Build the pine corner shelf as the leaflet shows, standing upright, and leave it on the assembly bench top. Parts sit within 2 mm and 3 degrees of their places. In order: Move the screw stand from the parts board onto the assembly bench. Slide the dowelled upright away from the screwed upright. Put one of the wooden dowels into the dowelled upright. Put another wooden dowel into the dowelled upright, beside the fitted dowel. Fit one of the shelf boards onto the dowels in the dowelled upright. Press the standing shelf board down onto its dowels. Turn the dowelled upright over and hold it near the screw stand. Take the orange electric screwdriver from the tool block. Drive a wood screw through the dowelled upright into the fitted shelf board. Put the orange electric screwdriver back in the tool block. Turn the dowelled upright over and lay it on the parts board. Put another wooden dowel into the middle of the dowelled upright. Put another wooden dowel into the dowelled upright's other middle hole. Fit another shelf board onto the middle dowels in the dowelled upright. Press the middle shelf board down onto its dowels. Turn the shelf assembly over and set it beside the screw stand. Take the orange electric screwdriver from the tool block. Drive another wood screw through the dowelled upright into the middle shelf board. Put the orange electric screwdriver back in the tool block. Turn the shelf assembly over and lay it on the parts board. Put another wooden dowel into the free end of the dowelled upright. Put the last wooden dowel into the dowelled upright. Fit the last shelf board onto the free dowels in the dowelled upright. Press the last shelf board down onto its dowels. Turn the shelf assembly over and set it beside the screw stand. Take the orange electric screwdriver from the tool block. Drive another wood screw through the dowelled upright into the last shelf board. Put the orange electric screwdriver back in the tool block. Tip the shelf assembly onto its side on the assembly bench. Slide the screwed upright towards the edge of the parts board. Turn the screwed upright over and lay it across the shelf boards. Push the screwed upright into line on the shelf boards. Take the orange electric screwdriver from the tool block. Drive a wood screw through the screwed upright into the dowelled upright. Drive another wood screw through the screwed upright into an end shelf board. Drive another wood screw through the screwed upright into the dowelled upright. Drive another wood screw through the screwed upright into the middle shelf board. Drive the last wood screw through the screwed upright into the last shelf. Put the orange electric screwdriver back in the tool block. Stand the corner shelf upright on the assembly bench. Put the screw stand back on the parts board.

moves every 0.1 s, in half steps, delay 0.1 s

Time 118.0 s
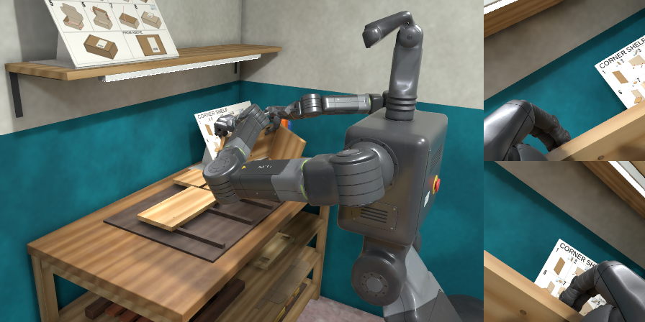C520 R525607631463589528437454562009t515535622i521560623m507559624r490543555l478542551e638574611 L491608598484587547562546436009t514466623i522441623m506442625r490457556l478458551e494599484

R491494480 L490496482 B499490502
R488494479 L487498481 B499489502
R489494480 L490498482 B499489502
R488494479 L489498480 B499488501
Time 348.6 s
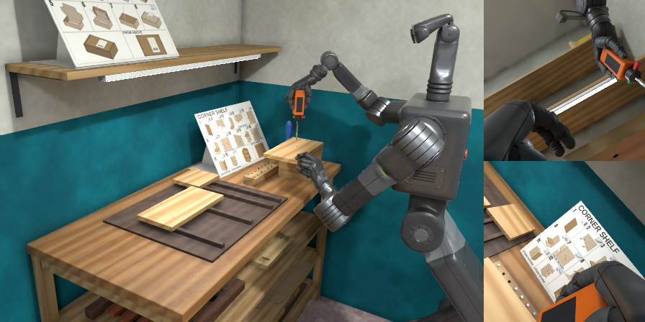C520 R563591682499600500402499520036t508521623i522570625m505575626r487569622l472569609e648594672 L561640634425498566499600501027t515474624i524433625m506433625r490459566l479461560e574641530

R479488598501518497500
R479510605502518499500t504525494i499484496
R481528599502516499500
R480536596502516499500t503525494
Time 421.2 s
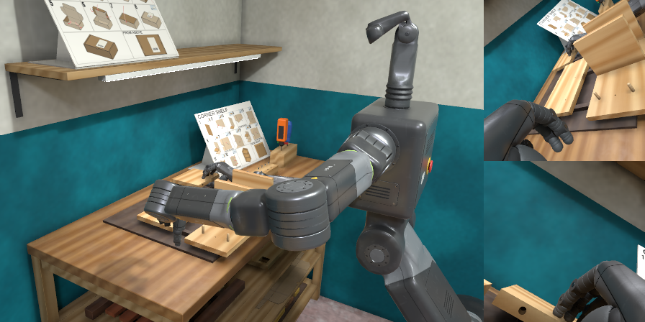C520 R470664644421555527452417529018t515526624i521558625m504562626r488561622l472557609e583643586 L465634479498597526508526404039t515480624i524426625m506426625r490460565l479461559e525577399

Lt500503501i500496502m500498501r500501501
Lt500513502i499485503m500490502r500503512l501501504
Lt500524501i498476501m499478502r498492538l501499526
Lt500527498i497477498m498472499r496454554l497476546
Lt500520497i498483496m498477498r496435542l492442540
Lr499443518l492440519
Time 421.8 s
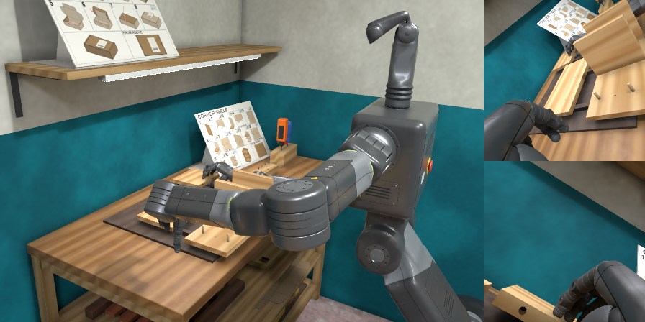C520 R470664644421555527452417529018t515526624i521558625m504562626r488561621l472557609e583643586 L465634479498597526508526404082t515502626i522403627m505406627r489452604l480461586e525577399

Lr501474500l496457497
Li500498500r501489498l500485494
R501500504 L502496506502500499500t500498501i500507502m500503500r500500499l501508503
R501482504 L501490523506498492500t500492501i500514501m500509500r500506500l501510505
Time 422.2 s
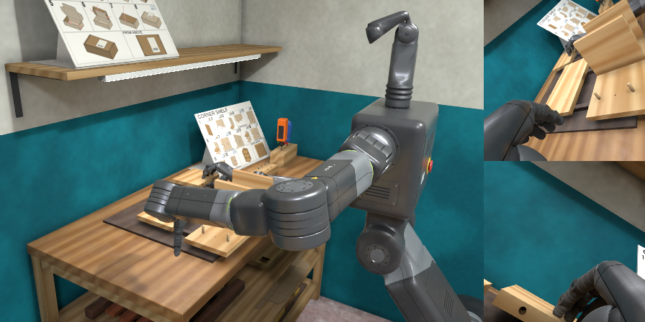C520 R470664644421555527452417529018t515526624i521558625m504562626r488561621l472557609e583643586 L465634479498597526508526404096t515512623i521394624m504394625r487397622l472399604e525577399

R499458504 L500484544509498484500t500487501i500515501m500512500r500512500l500511503
R499436503 L499478564511498477500t500487501i500511500m500512500r500511500l500510501
R499422503t503522493i499485494m500490496r500496498l500497500 L499474577514496474500i500511500m500512500r500511500l500512500
R500414500496498501500 L499472585517496471500i500512500m500512500r500512500l500512500
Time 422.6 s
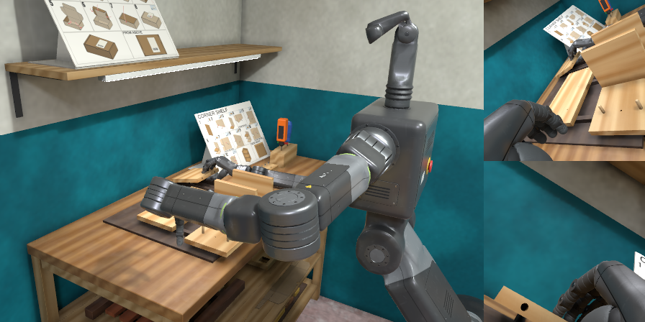C520 R469657645422556526451418529013t516530623i521557625m504559624r488559621l472557609e587644590 L465632487507595531512531406078t515501625i521410625m504405625r487406622l473414609e521584402

R504410499490494501500 L500470587519496470500t500498498i500511500m500512500r500512500l500504500
R512416492481490500500i500484494m501494498r500501501 L500472587519494468500t500493499i500511500m500512500r500512500l500504500
R518424485475488500500 L502472586519494468500t500490500i500505500m500512500r500511500
R525428474471486502500 L502472586519496468500t500489500i500505500m500505500r500505500
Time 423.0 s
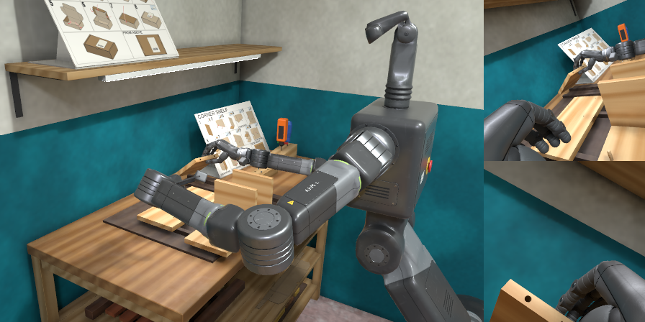C520 R470639644421558520450420533010t517531623i520557625m504556624r488556620l472554609e597635613 L465626506526586544523539411057t515494624i521424626m504420625r487420622l473424609e513597412

R528430471471486502500t499520493r500499500l500498499 L501472584519496470500t500488500m500505500r500504500e468532555
R532434470470488500500 L502474586517494471500t501495500i500504500m500502500
R535436467470488500500e535442552 L503472588519494468500t502478495i500513497m500508498
R536438464471486502500e534446543 L503472588519496468500t500497500i500499500m500501500
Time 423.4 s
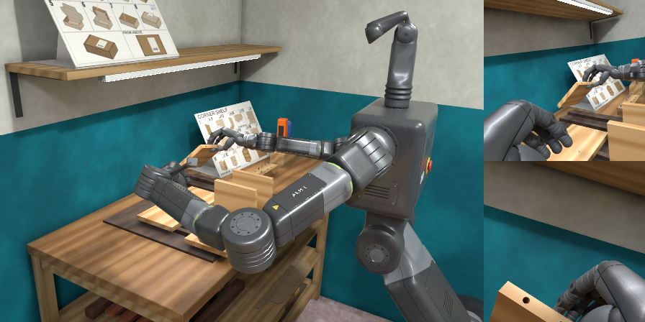C520 R475626638420560501447428545010t517531623i522556625m504556624r488557621l472554609e605623629 L465620525543571555535543417038t515481625i521429626m504428625r487427622l473426609e506605424

R538438464471486502500t499521493r500499500l501499500 L503472588519494468500t500488498i500503499m500503499
R536442464471488502500 L502474586517494471500t499507502i500493501m500497501
R538442462471488502500 L502474586519494470500
R537444460471486502500 L502474586519496468500
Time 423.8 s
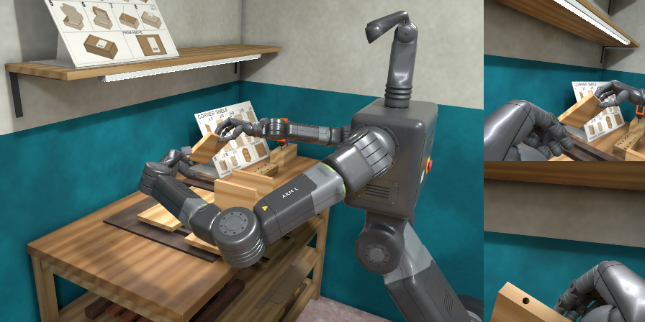C520 R483614630420557481443438554010t517531623i522556625m504556624r488556621l473554609e612613636 L466614544555552565548544424024t515471623i521433625m504431625r487428622l473426609e502611438

R538444462471486502500 L504474585519496468500
R538444462471488502500 L505474587519494470500e492522570
R538446462473488501500t499521493i498484493m500496498r500499500l501499499 L504476585519494470500
R534450463475488500500 L505476581517494471500
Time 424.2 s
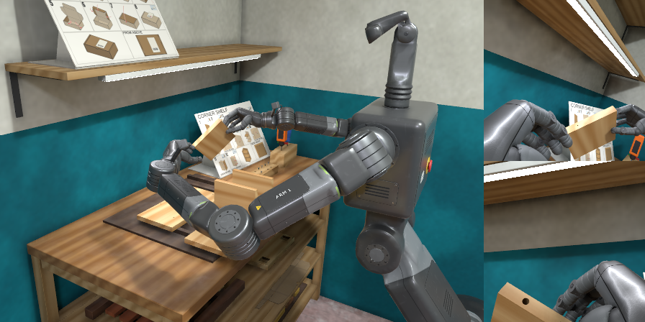C520 R490602621423551462438451561010t517531624i522556625m504556624r488556621l473554609e618606640 L466608562563528573560542432034t515477624i521429625m504429625r487428622l473426609e500617453

R529454469477490501500 L504478573514496474500
R523462475482492502500e515476507 L503482558512496479500e511522564
R517470482487494500500m500496499r500499500l501500500 L502486544509496484500
R511482488492496501500 L501492523505498490500
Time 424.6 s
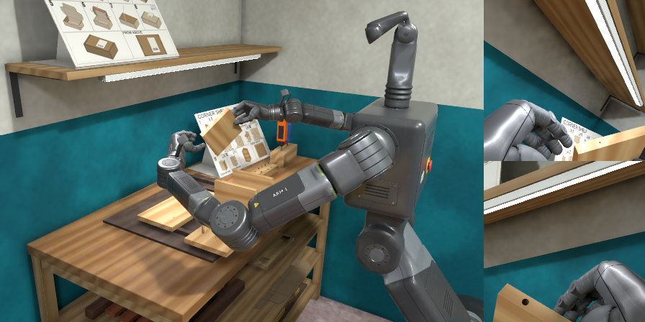C520 R496593614425543449434461564010t517530624i521556625m504556624r488555621l473554608e622601642 L467603578564508576569536438034t515478624i521429625m504429625r487428622l473426609e501621467

hold
Rt499521493r500498499l499500500 L501498497
hold
R501496497
